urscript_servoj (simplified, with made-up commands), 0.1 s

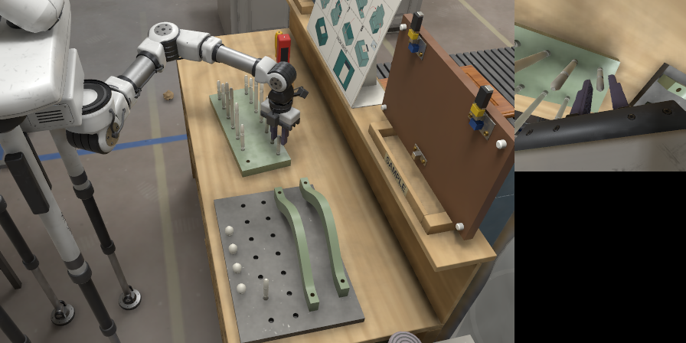R joints -60 98 92 102 83 86 100, 744 78 99, 0 0 -100, 62 -79 0, 28. Torso joints 632. Camera 448 -966 1079, 15 68 -72, 98 -21 0
servoj([-1.0417, 1.7146, 1.6105, 1.7735, 1.4416, 1.5025, 1.7497])
rq_move(190)
set_torso([0.632])

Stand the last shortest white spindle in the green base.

servoj([-1.0311, 1.7662, 1.5513, 1.7697, 1.3793, 1.5517, 1.7360])
